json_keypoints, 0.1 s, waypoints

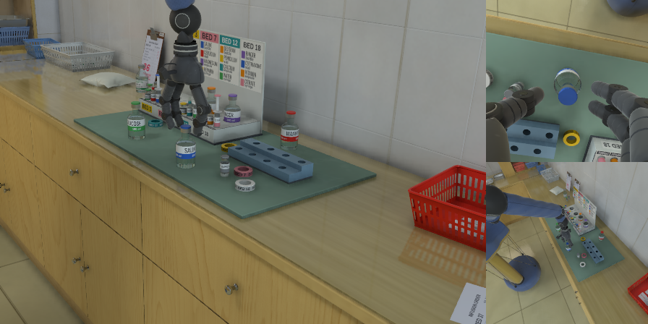R 210 -793 128, 1 -1 -100, 57 82 0, 65, tips 0 -44 176, 15 43 178, -15 43 178. Base. Camera -1157 -1157 544, 93 14 -34, 17 -99 4
{"arm": {"points": [209.2, -792.8, 248.1, 186.1, -828.2, 128.0, 234.9, -758.6, 128.2], "thumb": [0.0, -44.3, 176.4], "index": [15.2, 43.4, 177.8], "middle": [-15.2, 43.1, 177.6]}, "base": [0.0, 0.0, 0.000]}

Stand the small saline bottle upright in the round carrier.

{"arm": {"points": [210.4, -792.8, 200.0, 191.1, -822.9, 80.0, 231.4, -764.3, 79.9], "thumb": [0.0, -36.6, 176.5], "index": [15.2, 35.8, 177.8], "middle": [-15.2, 38.3, 177.6]}, "base": [-0.2, 0.0, 0.001]}
